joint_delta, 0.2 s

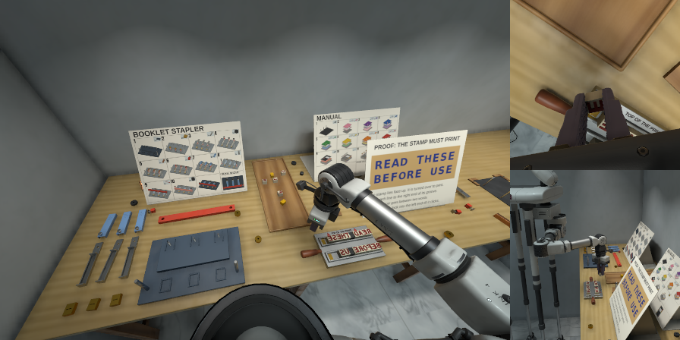R joints 91 87 -90 128 -92 92 -24, 578 -168 872, 0 0 -100, 88 -48 0, 19. Torso joints 623. Base. Camera 252 7 1420, 72 6 -69, 8 -100 0

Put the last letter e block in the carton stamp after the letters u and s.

R582501494530498495238481 T501 B500500500
